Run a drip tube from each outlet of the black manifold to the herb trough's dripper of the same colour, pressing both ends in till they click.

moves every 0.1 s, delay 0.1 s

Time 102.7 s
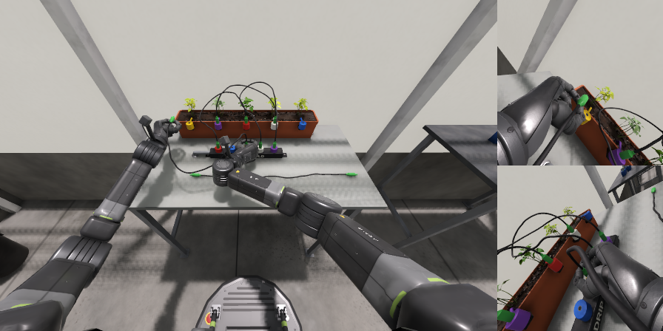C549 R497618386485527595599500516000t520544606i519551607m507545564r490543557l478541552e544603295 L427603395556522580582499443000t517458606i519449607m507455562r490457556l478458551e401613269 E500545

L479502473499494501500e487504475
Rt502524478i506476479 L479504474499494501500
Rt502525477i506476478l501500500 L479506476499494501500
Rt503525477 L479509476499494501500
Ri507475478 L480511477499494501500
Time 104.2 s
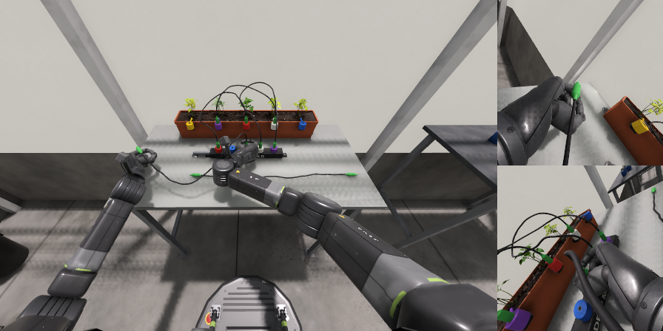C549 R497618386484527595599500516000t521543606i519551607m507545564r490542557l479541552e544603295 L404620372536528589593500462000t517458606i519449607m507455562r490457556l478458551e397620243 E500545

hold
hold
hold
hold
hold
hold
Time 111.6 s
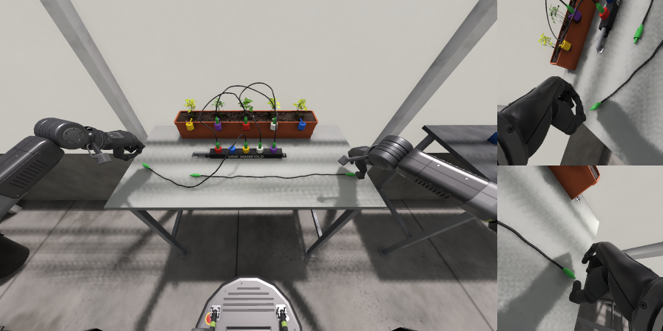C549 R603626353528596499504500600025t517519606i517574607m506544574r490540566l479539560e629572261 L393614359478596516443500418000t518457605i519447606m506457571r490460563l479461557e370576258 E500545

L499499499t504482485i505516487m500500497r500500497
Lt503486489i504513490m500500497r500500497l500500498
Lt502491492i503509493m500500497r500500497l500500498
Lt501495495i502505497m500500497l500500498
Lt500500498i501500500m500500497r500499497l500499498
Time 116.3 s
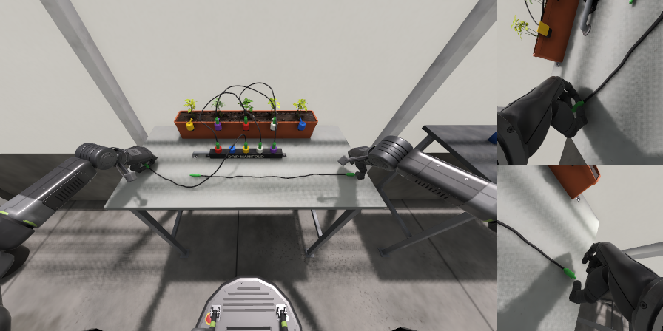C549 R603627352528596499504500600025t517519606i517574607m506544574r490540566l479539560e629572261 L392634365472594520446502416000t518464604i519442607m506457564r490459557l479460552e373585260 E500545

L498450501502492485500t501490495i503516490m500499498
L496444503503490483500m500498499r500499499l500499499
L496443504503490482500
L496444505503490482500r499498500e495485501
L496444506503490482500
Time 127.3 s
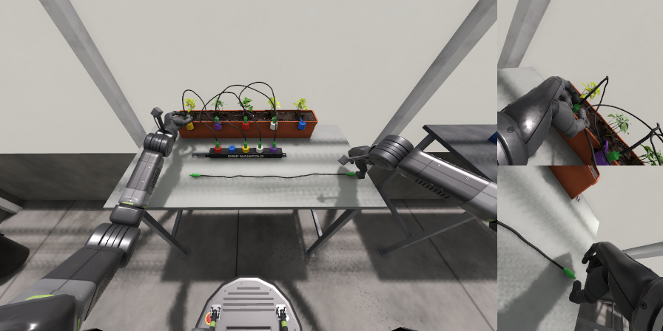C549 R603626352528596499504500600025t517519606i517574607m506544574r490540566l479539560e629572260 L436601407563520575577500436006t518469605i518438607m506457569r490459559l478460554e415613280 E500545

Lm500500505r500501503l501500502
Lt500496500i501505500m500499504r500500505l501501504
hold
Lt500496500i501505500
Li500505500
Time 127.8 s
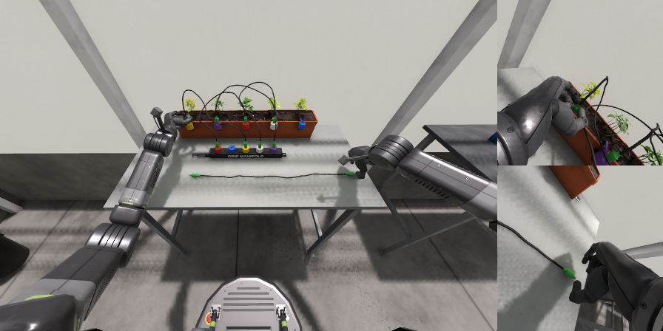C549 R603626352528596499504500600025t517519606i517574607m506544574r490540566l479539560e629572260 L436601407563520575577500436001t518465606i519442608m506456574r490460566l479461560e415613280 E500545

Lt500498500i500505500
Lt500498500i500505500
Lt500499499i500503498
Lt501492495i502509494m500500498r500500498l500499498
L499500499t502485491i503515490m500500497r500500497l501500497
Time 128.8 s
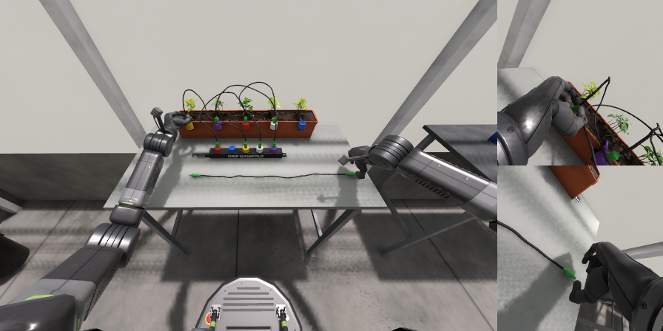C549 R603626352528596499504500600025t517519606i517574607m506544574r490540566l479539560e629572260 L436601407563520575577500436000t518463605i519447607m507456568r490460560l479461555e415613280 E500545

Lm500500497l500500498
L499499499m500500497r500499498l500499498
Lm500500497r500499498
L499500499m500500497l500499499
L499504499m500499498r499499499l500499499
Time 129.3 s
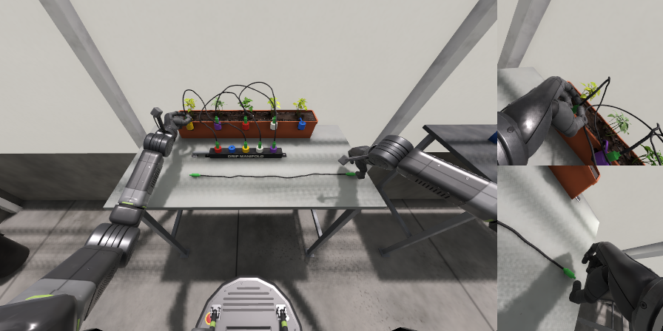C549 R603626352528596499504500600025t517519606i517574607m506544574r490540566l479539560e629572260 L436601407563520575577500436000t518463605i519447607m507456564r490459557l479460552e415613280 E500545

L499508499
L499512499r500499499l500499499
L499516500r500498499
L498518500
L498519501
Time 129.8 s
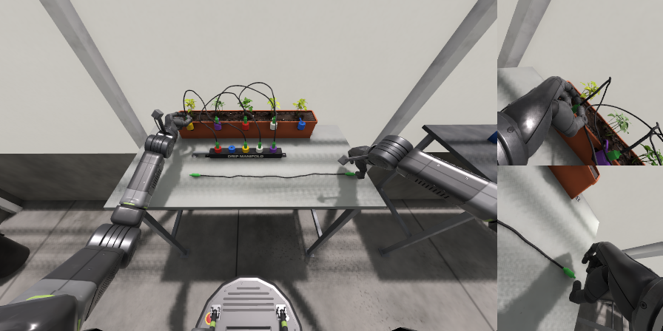C549 R603626353528596499504500600025t517519606i517574607m506544574r490540566l479539560e629572262 L436602408563518576577501436000t519463605i519447607m507455563r490457556l478458551e415614281 E500545

L498519501
hold
hold
L498520502
L497522503
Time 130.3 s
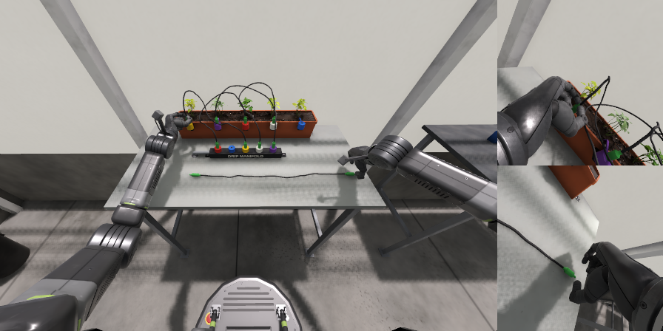C549 R603626353528596499504500600025t517519606i517574607m506544574r490540566l479539560e629572262 L436602408563518576577502436000t520463604i519447606m507455563r490457556l478458551e415614281 E500545

L497524503
L498526503
L499527502
L498524502
L498525501
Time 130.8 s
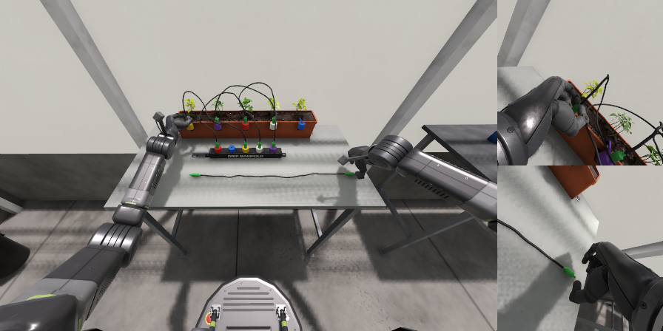C549 R603626353528596499504499600025t517519606i517574607m506544574r490540566l479539560e628572262 L436603409563517576577502436000t521463604i520448606m507455563r490457556l478458551e416614282 E500545

hold
hold
L499512500t498488494i502511493m500500501r500500501
L499501499t497499501i500499499m500501505r500502503l501502502e496499498
L499499499t495513502i497484501m500501509r500501505l500501504
L498499499t496516503i497479501m500499507r500501505l500502505
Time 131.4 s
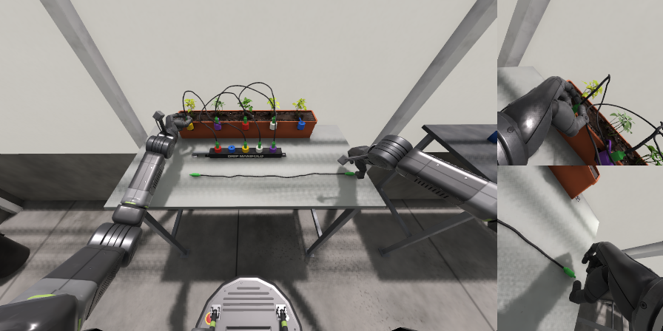C549 R603626353528596499504500600025t517519606i517574607m506544574r490540566l479539560e629572261 L436603408563520575577501436000t520464605i519446607m507456566r490458558l479460552e415613281 E500545

L496497494500501500500t496517501i497481501m500500506r500501504
L492491487499502503500t498509500i499491500r500500502l500500502
L487486476497503507500t500503499i500498500r500500502l501500502
L484481467496504511500r500500502
L486477460494506514500r500500502l501500502
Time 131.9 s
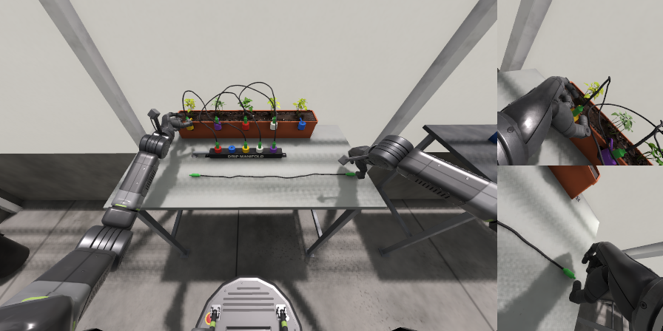C549 R603626352528596499504500600025t517519606i517574607m506544574r490540566l479539560e629572260 L432600400563527573575504434025t516481606i516425608m507456574r490459564l479461558e405612275 E500545

L490475457493508516500r500500502l500500502
L494475457492508517500e452470481
L498478459492508518500r500501501
L501481464492508518500
L504485468492508518500
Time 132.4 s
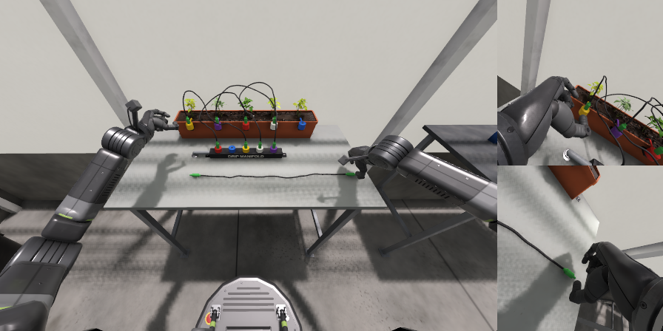C549 R603626352528596499504500600025t517519606i517574607m506544574r490540566l479539560e629572261 L429591383560550562565514425025t517481606i517425608m507456574r490459566l478461560e385600267 E500545

L506489472492508518500
L507492475492508518500
L509495478492508518500
L509498480492507518500
L511500483492507518500
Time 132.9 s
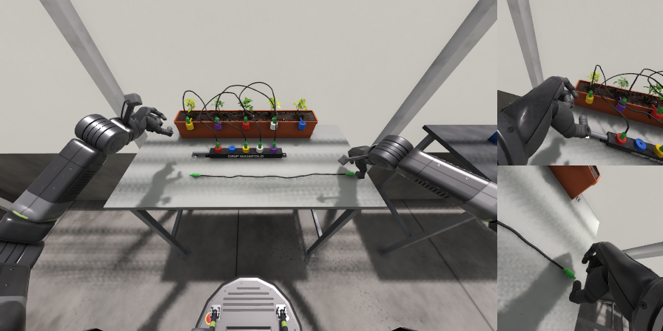C549 R603626353528596499504500600025t517519606i517574607m506544574r490540566l479539560e629572261 L432588370548574547550521416025t517481606i517425608m507456574r490460566l478461560e379590267 E500545

L512502484492507517500
L513503486492508517500
L514505486492508517500
L513507487492508518500
L513510487492507518500
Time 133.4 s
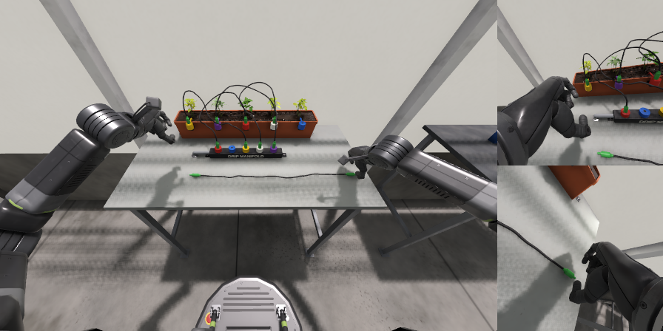C549 R603626352528596499504500600025t517519606i517574607m506544574r490540566l479539560e629572261 L437590362529590532533521408025t517481606i517425608m507456574r490460566l478461560e381585273 E500545

L513512488492507518500
L513515489492507517500
L512518489492507517500
L510522490492507518500e510497513
L510527491492507518500
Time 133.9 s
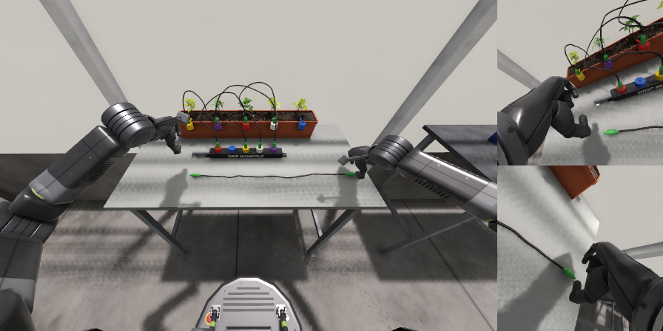C549 R603626352528596499504500600025t517519606i517574607m506544574r490540566l479539560e629572261 L442598356504598517516516403025t517481606i517425608m507456574r490460566l478461560e386584280 E500545

L509531492492507518500
L509536493492508517500
L508539493492508517500
L507540494493507516500
L505537496494505513500
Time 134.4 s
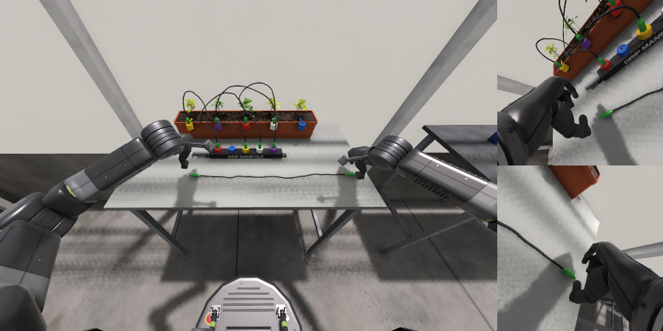C549 R603627353528596499504500600025t517519606i517574607m506544574r490540566l479539560e629572261 L446615353477597505501506400025t517481606i517425608m507456574r490460566l478461560e392588285 E500545

L503530498496504510500
L501523498497503507500
L500513498
hold
hold
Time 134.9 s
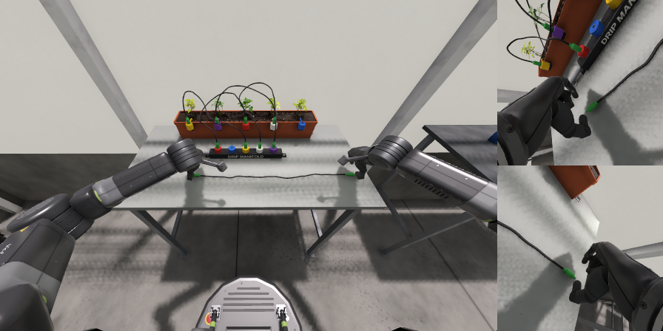C549 R603627353528596499504500600025t517519606i517574607m506544574r490540566l479539560e629572261 L446627352464593502495500400025t517481606i517425608m507456574r490460566l478461560e395591286 E500545

hold
R499508499t500502500i500497500 L499507500t500498500i500503500
R499517499t500505500i500495500 L499516500t500496500i500505500e499503498
R499522499e498504503 L499521500i500505500
R499518500i500495500 L499519499500501500500i500505500
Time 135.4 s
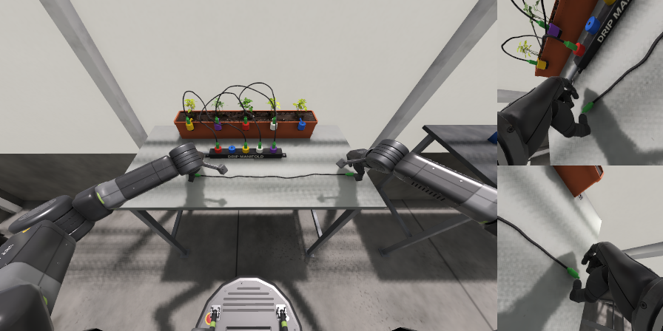C549 R603633352528596499504500600019t517523606i517570607m506544574r490540566l479539560e628573261 L446632352464593502495500400019t517477606i517430608m507456574r490460566l478461560e395592285 E500545

R499513500i500495500 L499514499i500505500
R499510499500500500500t501502500i501495500 L499512499t501497500i501505500
R499505498t501503500i501495500 L499506499t501497500i501505500
R499502499t501504500i501495500 Lt501496500i501505500
Rt500504500i500495500 L500500499t500496500i500505500
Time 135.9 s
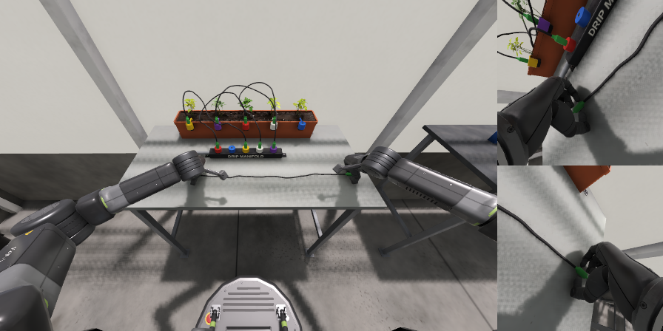C549 R603636353528596499504500600012t517527606i518563607m506544574r490540566l479539560e628574262 L446636352464593502494500400012t518474606i518437608m507456574r490460566l478461560e395593284 E500545

Rt500504500i500496500 Lt500496500i500505500
Rt500503500i500496501 Lt500496500i500505500
Rt500503500i500496501 Lt500496500i500504500
Rt500504500i500496501 Lt500496500i500504501
Rt500504500i501495500 Lt501495497i501505497
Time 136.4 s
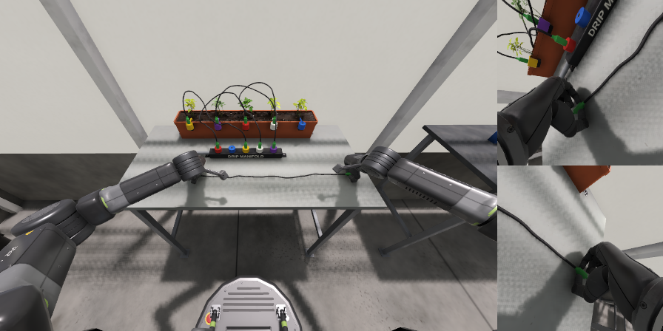C549 R603636353527596499504500600004t517532607i518558608m506544574r490540566l479539560e628574262 L446636352465593502494500400004t517468607i518443608m507456574r490460566l478461560e395593284 E500545

Rt501512494i502489493m500500499r500500499l500500499 Lt502482489i504517488m500500498r500500497l501500498
Rt503524484i505478483m500500497r500500497l501500497 Lt504471479i507525477m500500497
Rt505531475i507472474 Lt504472481i507526478m500500497r500500497l501500497
Rt505530477m500500497r500500497l501501497 Lt504474482m500500497r500500497
Rt505530477i508470473m500500497r500500497 Lt503478487i506523482m500500497r500500497l501500497
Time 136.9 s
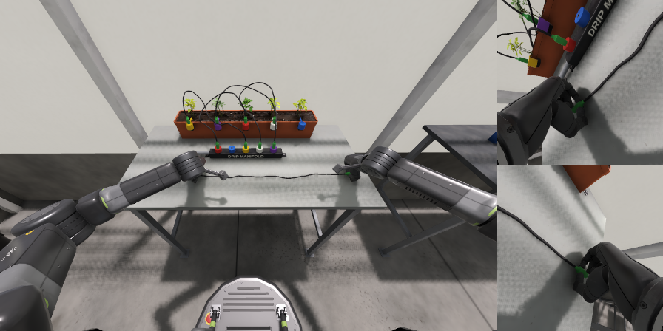C549 R603636353527596499504500600000t518537604i519558607m506544570r490540563l479540556e628574262 L446636352464593502494500400000t518464604i519443607m507456570r490460562l479461556e395594284 E500545

Rt505529478m500500497r500500497l500500498 Lt502482489i505522484m500500497r500500497
Rm500500497r500500497l500500498 Lt501486492i504518488m500500497r500500497l500500498
Lt501487493m500500497l500500498
R500497499500501501500i508468472m500500497r500501497l500501498 L499496500501499499500t502483490i505521485m500500497r500499497l500500498
R500488499501501503500 L499487500503498497500t503479486i506523481m500500497l500499498
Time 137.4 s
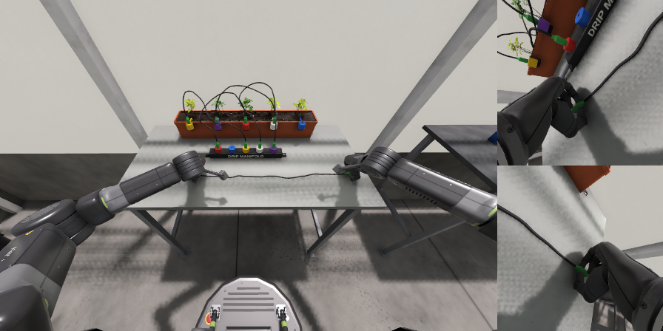C549 R603636352527596499505500600000t518538605i518559607m506544566r490541558l479540553e628574261 L446636352465594502495501400000t518465605i519443607m507456565r491460558l479461553e395593284 E500545

R499475500503502505500t505527479i508469473m500500497l500501498 L500473500505495495500t502482489i505521484m500500497
R498460501505504508500t504524483i507471477m500500497r500501498l500501498 L501457500507493491500t501486492i504518487r499499498l500499498
R496450501506505511500t503520487i506473481r500501497 L503446501509491489500t501489494i504515490m500499498l500499499
R494445503506505513500t503516490i505477484m500501497l500501498 L504441503510490487500r499499499e497486506
R491444504506505514500t502513493i504480488r499501498 L506439505511489486500e501486510
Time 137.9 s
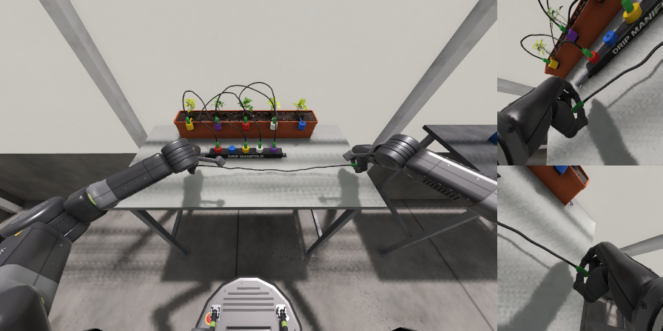C549 R601619354513599505511494599000t517536605i518558608m506544562r491542555l478542550e631569258 L448617353478597510507512401001t518465605i518443607m507455562r490459556l478459551e393590285 E500545

R489444505507506515500t502513493i504482488m500502499r499502499 L507438506512489486500m500500501r500498500l500499500e504486512
R488445505507506514500 L509440506512489486500e509489514
R488444506507506514500 L510440508512489486500e512488516
R486445507507505514500i504483489m500500501r500500501l500500501 L511443509511489486500e515488518
R485447509507506515500 L511447511511489486500e517488518
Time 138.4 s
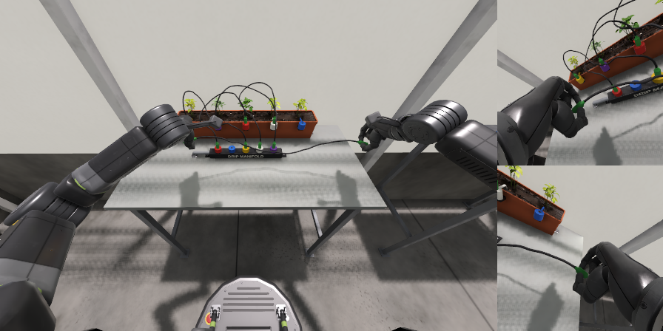C549 R595593357491598516523486596002t517535605i518557608m506546561r490543555l478542550e632564257 L453589358497596526529526408001t518465605i518443607m507455563r490457556l478458551e397584292 E500545

R483449512508506516500 L512452513511489486500e519490518
R482452516508506516500 L512458515512488485500e520492517
R481457519508506517500 L513464517512488485500
R480463522508507517500 L514469520512489486500
R480469525508507517500 L514474523512489486500
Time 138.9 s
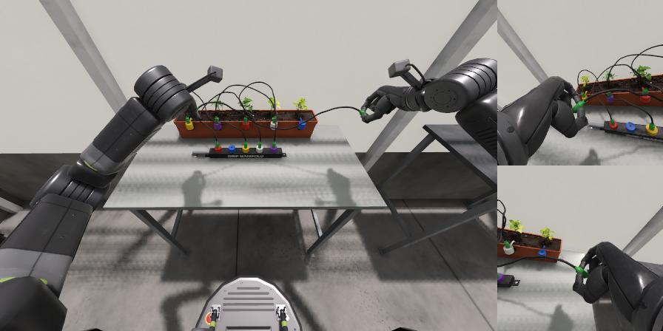C549 R585570367466588532539482591002t517535606i518557608m506546562r490543555l478542551e629563264 L461568367514587547554533423001t518465605i518443607m507455563r490457556l478458551e407580299 E500545

R478475529509507516500 L515481526512489486500
R477482532509507516500e486505523 L515487527512489486500
R477488534509507516500 L516493527512489486500
R478493534508507516500t502516492i504482487m500499501 L515499524512489486500i504516488
R478499533508506517500 L515506520512488485500t501488494i504517488
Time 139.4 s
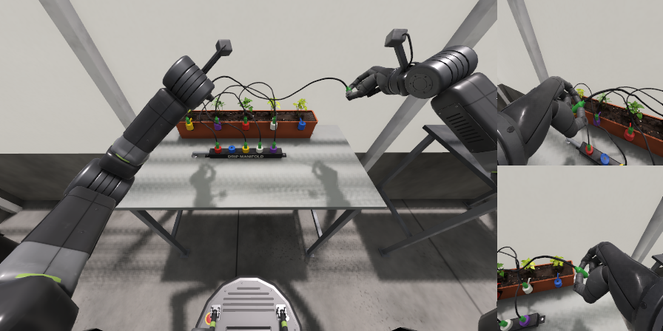C549 R575563382450573546552483584001t517535606i518557608m506545562r490543555l478542551e622566276 L469563380522574563573531439001t518465605i518443607m507455563r490457556l478458551e419582304 E500545

R479503531509507517500t503519489i505479484 L515512515513489486500t501486493i504518487
R480507528509507517500t504523486i506476480 L514519510513489486500t500489495i503516489e519520497
R481511525509507516500t504526483i506474477 L513526505512489486500e516524493
R483517521509507516500i507474477 L512533499512489485500e516528490
R484523519509507516500t503522487i506476481m500501499 L512542494512489485500e516534485
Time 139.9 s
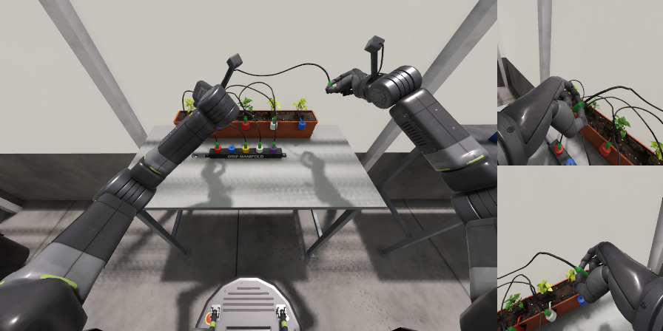C549 R566567396439551561564487576000t517535605i519557608m506545563r490543555l478542551e613576283 L476573385524555580589522459001t517465605i520443608m507455563r490457556l478458551e428592301 E500545

R486530516508507517500t503518490i505479484m500501498r500501499l500500499 L512549491512489485500e516537481
R487536514508507517500t502514493i504482487 L511554490511489486500e516536479
R488545512508506516500t502515493m501500500l501500500 L509559491511489487500e516534478
R489549510507506514500t503519490i505479484r500500501 L507558493510490488500e515529479
R492546507506505511500t504523486i506476480 L505553496508493490500
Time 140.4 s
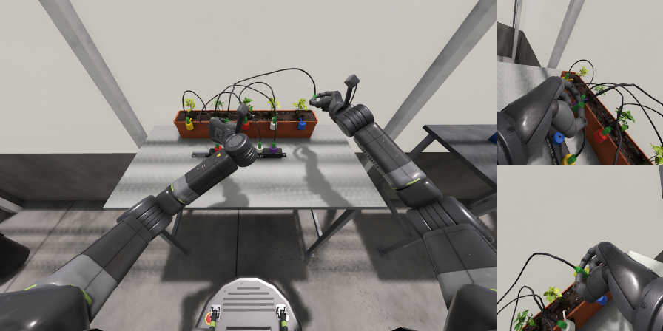C549 R561584404435526572574497567001t517535606i519557608m507546561r490544555l478542550e603595283 L481598382518534592597507478001t517465605i520443608m507455563r490457556l478458551e435608292 E500545

R494539504504504508500t503520489i505478483m500500501 L503544498506495493500
R497530501503502505500t502516492i504481486m499500500r500500499 L501533499504496495500
R498520500t502514494i504483488 L500522499
R499510499501501501500
Rm500500501r499500500 L499503499t503489494i502516488
